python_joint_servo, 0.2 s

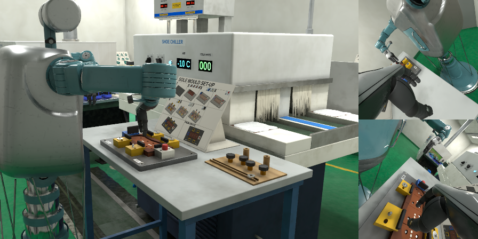R joints 103 65 -104 134 91 -45 -10, 357 -148 102, 0 0 -100, 23 97 0, 21, tips 15 22 124, 15 72 126, 6 43 74. L joints 88 90 -76 122 127 -80 -71, 315 321 153, 0 0 -100, 18 98 0, 64, tips 15 -7 124, 21 -87 126, 4 -86 125. Torso joints 292. Base. Camera -230 -1279 442, 54 81 -23, 83 -55 1
right.servo_j([1.803, 1.130, -1.813, 2.342, 1.594, -0.786, -0.176])
right.gripper.move(0.021)
right.move_thumb(0.015, 0.022, 0.124)
right.move_index(0.015, 0.072, 0.126)
right.move_middle(0.006, 0.043, 0.074)
left.servo_j([1.535, 1.576, -1.335, 2.124, 2.213, -1.393, -1.237])
left.gripper.move(0.064)
left.move_thumb(0.015, -0.007, 0.124)
left.move_index(0.021, -0.087, 0.126)
left.move_middle(0.004, -0.086, 0.125)
torso.move(0.292)
base.move(0.000, 0.000, 0.000)

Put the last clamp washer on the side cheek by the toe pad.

right.servo_j([1.796, 1.268, -1.798, 2.288, 1.645, -0.813, -0.252])
right.move_middle(0.006, 0.044, 0.074)
left.servo_j([1.535, 1.576, -1.334, 2.125, 2.212, -1.393, -1.236])
left.gripper.move(0.065)
